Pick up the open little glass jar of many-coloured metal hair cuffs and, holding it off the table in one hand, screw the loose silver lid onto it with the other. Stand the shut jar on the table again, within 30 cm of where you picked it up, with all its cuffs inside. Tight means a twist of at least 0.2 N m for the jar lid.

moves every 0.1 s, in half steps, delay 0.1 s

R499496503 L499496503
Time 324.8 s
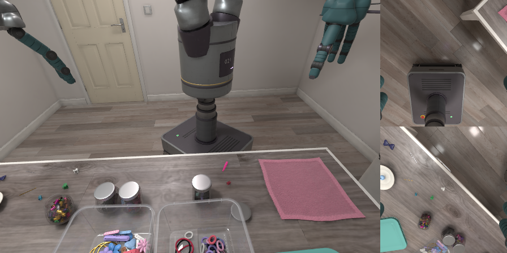C536 R372551384501600500569499572202t500381732i537616735m500616735r463616735e469425421 L628563435500600501431500428202t500620732i537383734m500383734r463383734e603404517

Li500497499r500497499
Li500483493r500483493
R502496504 Li500472487r500472487
Li500462478r500462478
Li500477485r500477485
Li500480485r500480485
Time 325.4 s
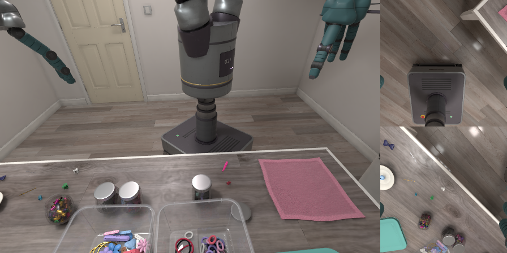C536 R372551384501600500569499572202t500381732i537616735m500616735r463616735e469425421 L628563435500600501431501428202t500620732i537351718m500383734r463351718e603404517

Li500489491r500489491
hold
hold
Ri500504499r500504499
Ri500517493r500517493 Li500498498r500498498
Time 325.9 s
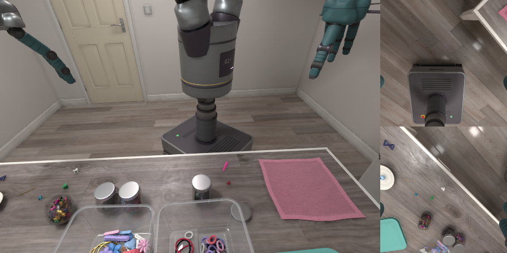C536 R372551384501600500569499572202t500381732i537617735m500616735r463617735e469425421 L628563435500600501431501428202t500619732i537338709m500383734r463338709e603404517

Ri500528487r500528487
Ri500537478r500537478 Li500497497r500497497
hold
Ri500520485r500520485
Ri500511491r500511491 Li500496496r500496496
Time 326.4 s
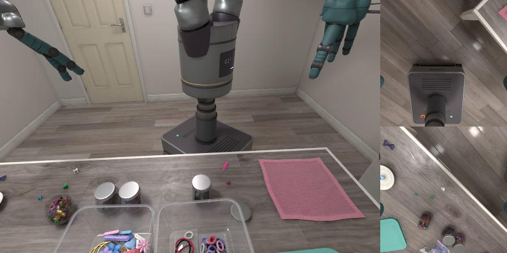C536 R372551384501600500569499572202t500381732i537657712m500616735r463657712e469425421 L628563435500600501431501428202t500619732i537339709m500383734r463339709e603404517

hold
hold
R499500503 L502502504
R499512503e498522496 L502512504e499520494
R500526504e498538496 L499526503e500536496
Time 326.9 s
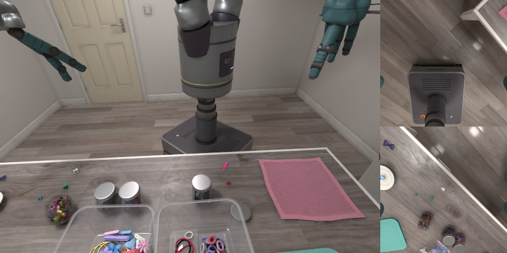C536 R372553384501600500569499572202t500381732i537664707m500616735r463664707e469426421 L628564435500600501431500428202t500619732i537339710m500383734r463339710e603405517

R502540504e500550496 L497540503e499548494
R501548502e498552495 L499548503e499550489
R499548503e498552495 L502548504e499550489
R500540504e498548496 L502542504e499546494
R502534504e501546497 L499536503e500544496
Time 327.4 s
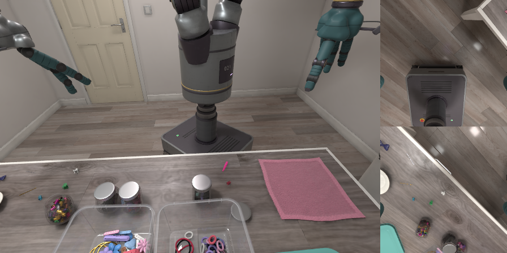C536 R372566384501600500569499572202t500381732i537664707m500616735r463664707e468438421 L628577435500600501431501428202t500619732i537339710m500383734r463339710e603417516

R502534504e500546496 L499536503e499544494
R501536502e498548496 L501536502e499544494
R499536503e498548496 L501536502e500544496
R499536503e498548496 L499536503e498544496
R500536504e498548496 L500536504e498544495
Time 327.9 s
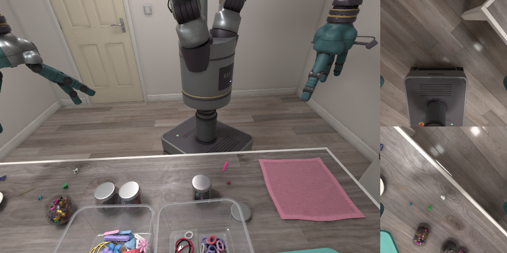C536 R372577384501600500569499572202t500381732i537664707m500616735r463664707e468449421 L628588435500600501431501428202t500619732i537339710m500383734r463339710e603428517

R500530504e501544497 L500532504e499542498
R501516502e502534499 L499518503e498534501
R501502502
hold
hold
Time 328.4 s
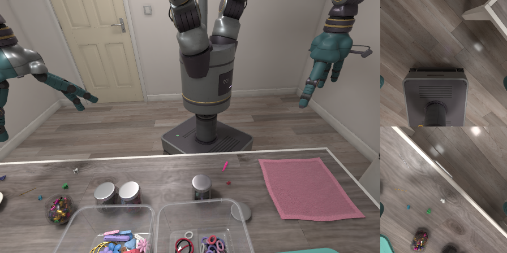C536 R372581384500600500569500572202t500381732i537664707m500616735r463664707e469455421 L628592435500600501431500428202t500619732i537339710m500383734r463339710e603434518

hold
hold
R501498502501496502500t500504500m500496500 L497498497498502501500t500496500i500497497m500505500r500497497
R504498498502492504500t500510500m500490500 L490498492497504499500t500490500m500510500
R507500492504484505500t500512500m500489500 L478498481496508500500t500488500m500512500
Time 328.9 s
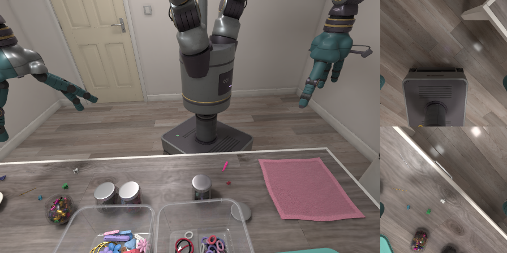C536 R372582383499600501567500574199t500385732i537664707m500612735r463664707e470455421 L627593434500600500430500429198t500615732i537340710m500388735r463340710e603434517

R509502487506478508500t500510500m500489500 L469496470496512500500t500490500m500511500
R512504483507472510500t500508499m500489499 L461496463493516499500t500492500m500511500
R514504483508468512500t500506500m500489500 L456498456493518499500t500494500m500511500
R514504483508466514500t500506500m500489500 L454498457491518500500t500494500m500511500
R514506483507466515500t500507500m500488500 L455498455490516498500t500494499m500511500
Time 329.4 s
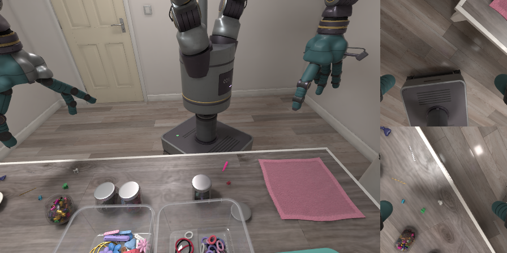C536 R375583379489599506544500590168t500398732i537664707m500594735r463664707e477455419 L617593423500600495420497440167t500602733i537340711m500406735r463341711e599435514

R517506484507466515500t500508500m500489500 L455498455490516498500t500493499m500511500
R515506484505466515500t500508500m500489500 L453498455491518500500t500492499m500511500
R515506484505468515500t500508500m500488500 L454498457489518501500t500491500m500511500
R514506483502468514500t500508499m500488500 L456498456489518501500t500491500m500512500
R513508485502468514500t500509499m500488500 L456498456491518500500t500491500m500512500
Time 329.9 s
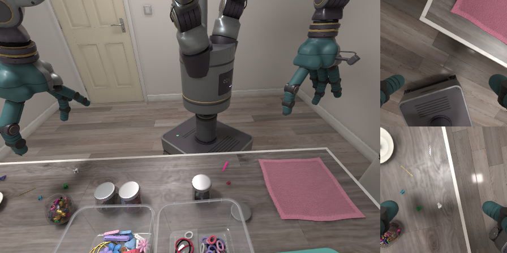C536 R378586373474596504512499599139t500409732i537664707m500576735r463664707e487453420 L605593410500599487411494455140t500591732i537341711m500423735r463341711e595438509

R511510486500468515500t500509500m500488500 L453500455491516500500t500491500m500512500
R513510485500466515500t500509500m500488500 L453500455489516501500t500491500m500512500e498520481
R511508486499466516500t500510500m500488500 L456500456489518501500t500490500m500512500
R512506488499468516500t500511500m500490500 L457502458489518501500t500490500m500512500
R510508489498468514500t500511500m500495500 L456502456489518501500t500489500m500512500
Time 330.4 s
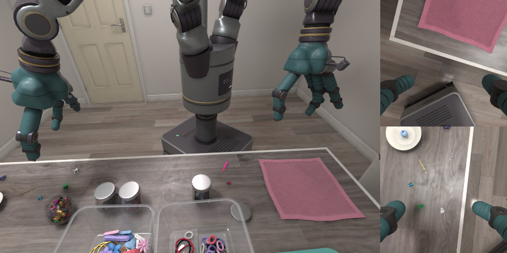C536 R381590369460592493480498598109t500422732i537664707m500559735r463664707e493448423 L592595397497598480405492471109t500578732i537341711m500441735r463341711e593442504

R512510488495468513500t500510500m500496500 L456502456489516501500t500490500m500505500
R508510490495468513500t500510500m500498500 L454502457491516500500t500490500m500505500
R508512490493468514500t500511500 L453502455491518500500t500489500m500504500
R507512490492468512500t500512500 L455502455489518501500t500488500
R507512492492468512500t500505499i500497502m500490498r500497502 L456504456489516501500t500488500m500502500
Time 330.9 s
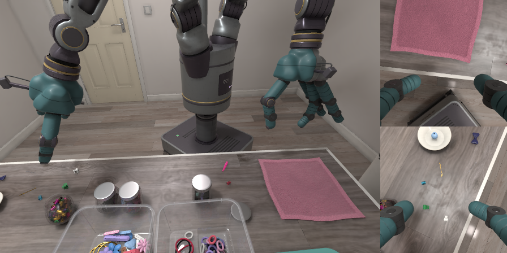C536 R383594364453585475450498587091t500437732i537664707m500556735r463664707e486439431 L580597384494597475401491489086t500564732i537341711m500449735r463341711e590448498

R507510492492468510500t500501500i500501500m500499500r500501500 L459504457489516501500t500495500
R507510492491468509500t500501500e407482536 L459506459489516501500t500495499i500497497m500510498r500497497
R505506491491470509500t500503500m500505501 L462504460489516501500t500498500i500495496m500501500r500495496
R508508490490468507500e421500525 L462504460489516501500t500495500m500499500
R507512490489468505500e424510517 L459506459489516501500i500494495r500494495
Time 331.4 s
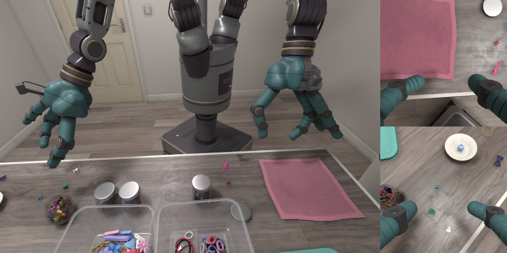C536 R385598360454577456426495568086t500441732i537664706m500555735r463664706e467435439 L568599372490594469401491505075t500556732i537338709m500453734r463338709e589455493

R505512491487466506500 L458508456489516501500i500498498r500498498
R504512489487466506500 L458508456489518501500e500546471
R505516491486466504500 L458510456491518500500e503550472
R503516492486466504500 L459512457489516501500i500497497r500497497
R501516493486466502500 L460512457489516501500
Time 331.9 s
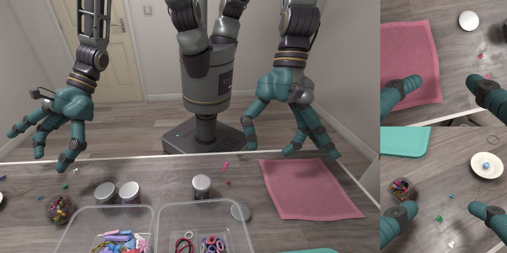C536 R387602355466568435409495541085t500442732i537664706m500555735r463664706e451440440 L556602359485592464403493522074t500553732i537339710m500451734r463339710e588466486

R501516493486464502500 L460514457489516501500
R501516493486464502500 L460514457489518501500
R501518493486466502500 L460514457489518501500
R498518492485466500500 L463516458489516501500
R497516493485466500500e436568490 L466516458489514501500
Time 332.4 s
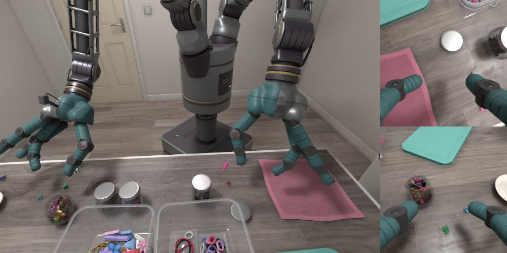C536 R389606350489557419401495510085t500442732i537664706m500555735r463664706e437453437 L545607346479590461408496539074t500553732i537339710m500451734r463339710e585480479

R497518493485466500500 L467516462489514501500
R497518493484466499500 L471514465490514502500
R498518490484466499500 L473514470492512502500
R496516491484468499500 L479514472492510502500
R495514494483468497500 L481512478494508501500
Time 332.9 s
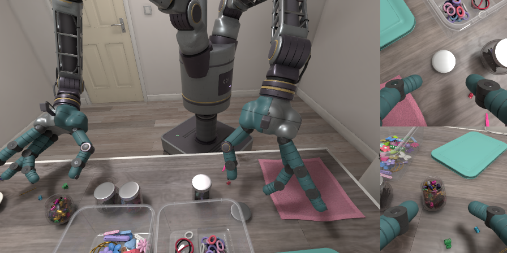C536 R390611346517546413403494478085t500442732i537664706m500555735r463664706e423471435 L537612336474587459414498551074t500553732i537339710m500451734r463339710e582494474

R494512496485468496500 L487510482494506501500
R494510496487472495500 L487506486494504501500
R497508497489478496500 L491504491496504500500
R497504499490484498500 L495502494496504500500
R496500502493492499500 L497500497
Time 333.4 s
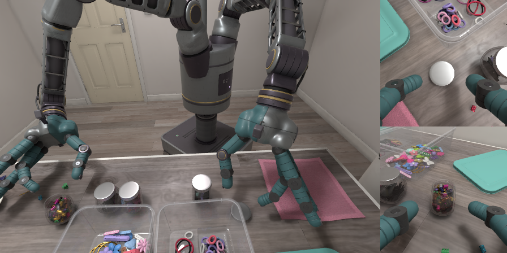C536 R391614345541535416411494455085t500442732i537664706m500555735r463664706e414489435 L534615332472586458417500556074t500553732i537339710m500451734r463339710e580501472

R499498503497498499500 L498498501
hold
R499496503
hold
hold
hold
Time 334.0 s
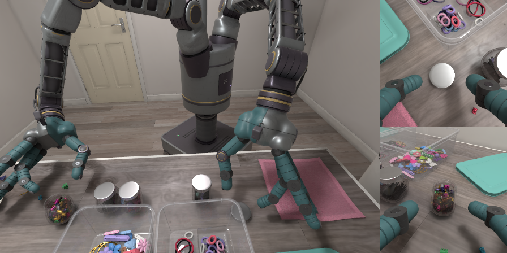C536 R390614345542534416411494454085t500442732i537664706m500555735r463664706e413490435 L533615331472586457417500556074t500553732i537339710m500451734r463339710e580502472

hold
R501492502 L500492504
L501490506
hold
hold
hold
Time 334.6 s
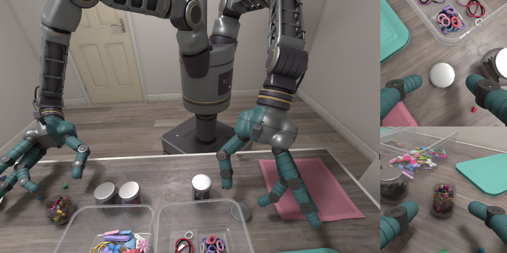C536 R390613345541534416411494454085t500442732i537664706m500555735r463664706e413490435 L533614332472586457417500555074t500553732i537339710m500451734r463339710e580501472

R501502497t500501500m500499500 L497504499t500499500i500497497m500501500r500497497
R505508491t500505500m500495500 L498510496t500498500m500503500
R510516484 L497520493t500493499i500501500m500510498r500501500
R512522479t500505500m500495500 L496524491t500498500i500496496m500502500r500496496
R511522475t500505500m500496500 L494528492t500493499i500498498m500509499r500498498
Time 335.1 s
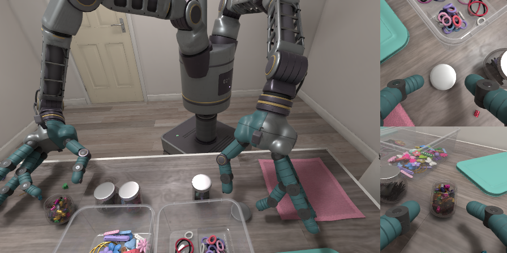C536 R392618341542534416412494454077t500446732i537664706m500551735r463664706e413494433 L533619330471586458417500556064t500549731i537344713m500457733r463344714e578507471

R513522474t500505499i500497502m500492498r500497502 L495526494t500501500i500493494m500496501r500490491
R513516474t500502500i500499500m500498500r500499500 L497524497r500494494
R512514477t500504500i500499501m500493499r500499501 L500522500r500494494
R511510480t500500501i500502498m500502501r500502498 L501516502i500496496r500494494
R510508482 L499514503r500496497
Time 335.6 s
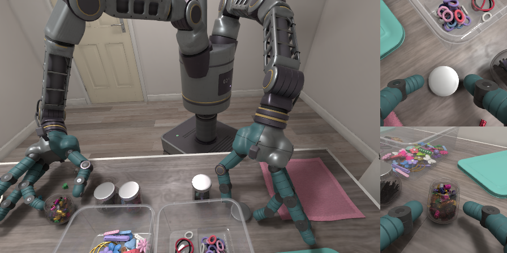C536 R395623334542534416412494453066t500450732i537663707m500544734r463663707e414499431 L532627328471586457417500556067t500549731i537338709m500453734r463342712e575515470

R509506485t500499500 L499510503i500497497r500496497
R507504490i500501500m500502500r500501500 L500506504i500495495r500494494
R504500494 L500502504r500497497
R503496497 L500500504r500496496
Lr500494494
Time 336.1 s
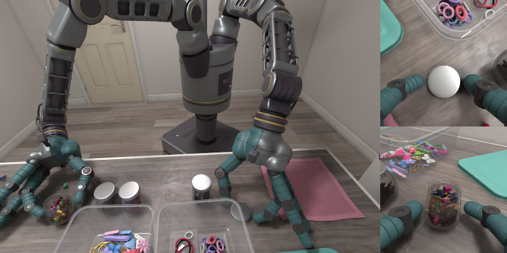C536 R397625330542534416412494454070t500449732i537665706m500548735r463665706e415501429 L532629328471586457417500555068t500550731i537339710m500453734r463340711e574517470

R501496502 Lt500501501
hold
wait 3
L497502503
Lt500498500i500496497m500502500r500496496
Lt500492500m500508500
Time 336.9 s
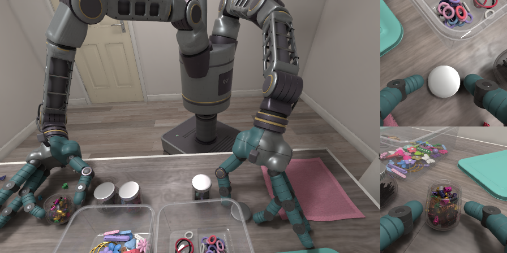C536 R397625330541534416411494454070t500449732i537664707m500548735r463664707e416501429 L532629327471586457417500556068t500550732i537339710m500453734r463340710e574518470

L499502503t500497500m500501500
Lt500496499i500501501m500504499r500497497
Lt500493498i500509507m500508498r500501501
Lt500491499i500510508m500511498r500507506
L500502504t500492499i500510508r500510508
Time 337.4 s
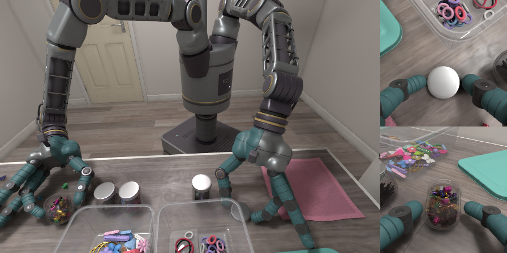C536 R397625330541534416411494454070t500449732i537664707m500548735r463664707e416501429 L532629327471586457417499556055t500545731i537341711m500461733r463343713e574519470

Li500510507m500504500r500510508
Lt500496500i500510507m500503500r500505504
Li500511507r500502501
L500502504i500509505m500504499r500500499
L500496504t500496499i500505503
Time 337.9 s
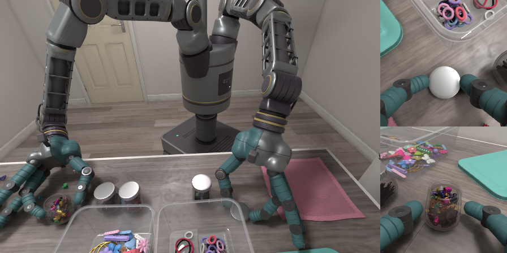C536 R397625330541534416411494454070t500449732i537664707m500548735r463664707e416501429 L532629327471586457417500555051t500542732i537356722m500463734r463352720e574518470

L500492504t500495499i500501501r500497497
L499484507m500505499r500495496
L501478506
L502472505t500497500
L501472506t500496500i500502501m500503500r500494495
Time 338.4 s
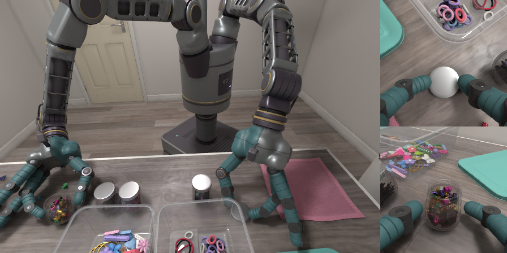C536 R397625330542534416411494454070t500449732i537664707m500548735r463664707e416501429 L532626327472586457417501555042t500538731i537359724m500468733r463356723e575514470

L501470506t500501501i500477483m500497502r500480484
L501468506t500501500i500478483m500499501r500481484
L502470504t500501501i500480485m500496502r500482485
Li500493494r500494494
Lt500500501r500494494
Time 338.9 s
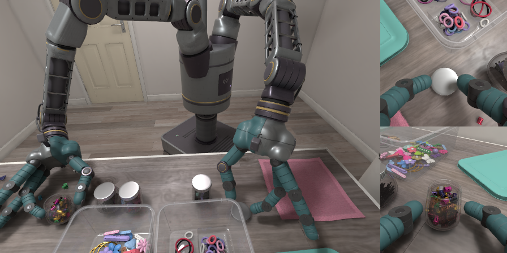C536 R397625330542534416411494454070t500449732i537664707m500548735r463664707e416501429 L532620328472586457417500555043t500537731i537337707m500466734r463342712e576509470

L500496504
L500494504r500490491
hold
Lr500494494
L496498500496500502500r500495495
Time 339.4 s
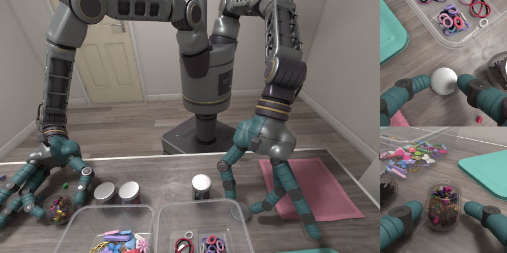C536 R397625330541534416411494454070t500449732i537664707m500548735r463664707e416501429 L532620328472586457417500555044t500538732i537336707m500465735r463338709e576509470

L492502493495500502500
L490510487493500503500r500496496
L486516484491500504500r500496496
L488524488491500504500
L491524491493500503500r500496496
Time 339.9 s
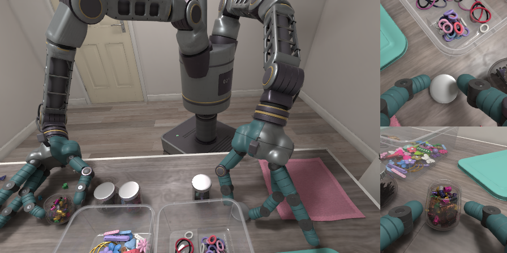C536 R397625330541534416411494454070t500449732i537664707m500548735r463664707e416501429 L529623324469583453417501556044t500538732i537336707m500465735r463342712e575516470

L497522497495500502500r500496496
L500518500r500496496
L502512504496500502500r500496496
L500504504r500496496
L506500508499498498500r500496496
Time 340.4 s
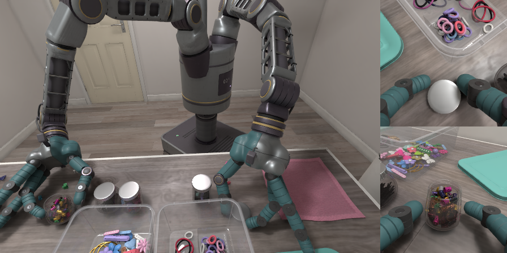C536 R397625330541534416411494454070t500449732i537664707m500548735r463664707e416501429 L529629322467580450417501556044t500537732i537336707m500465735r463345714e576520470

L508500514505498496500r500496497
L514498522508496494500r500495495
L520498530512492492500
L526498539517488490500r500494494
L526498543521486488500r500494495
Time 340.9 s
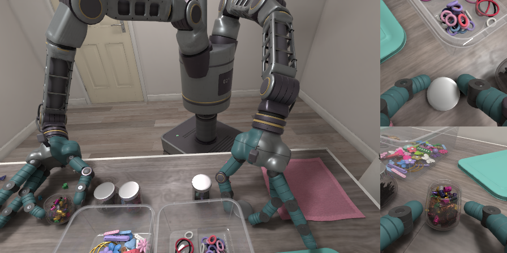C536 R397625330542534416412494454070t500449732i537664707m500548735r463664707e415501429 L533629327473584454414500552044t500537732i537336707m500465735r463347716e575513470

L523498546523484487500
L524496548523482487500r500494495
L521498550523480487500r500494494
L517498552523478487500r500494494
L511496552522476490500t500500499
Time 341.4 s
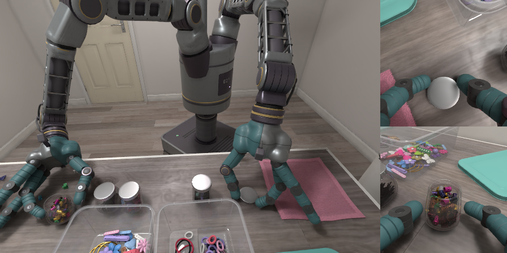C536 R397625330541534416411494454070t500449732i537664707m500548735r463664707e416501429 L540629338487594467407499536044t500537732i537336707m500465735r463344714e567505470

L509498553521476493500m500500499r500496497
L507498554521476493500
L505496555520476495500
L502496552518476496500t500501500r500494494
L501496546514478498500t500500501r500494494
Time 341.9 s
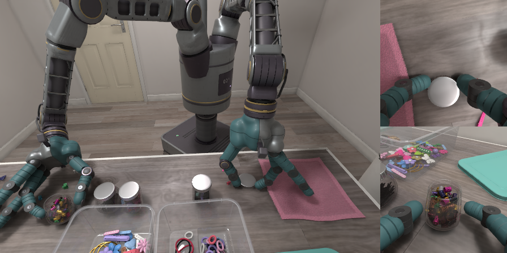C536 R397625330541534416411494454070t500449732i537664707m500548735r463664707e416501429 L543629352497598482401499512043t500537731i537336707m500465734r463342712e562501471

L496496539512482497500m500500501r500494494
L500496533508486498500r500494494
L497498523506492499500
L500496515504496498500
L499492507502498499500r500493494
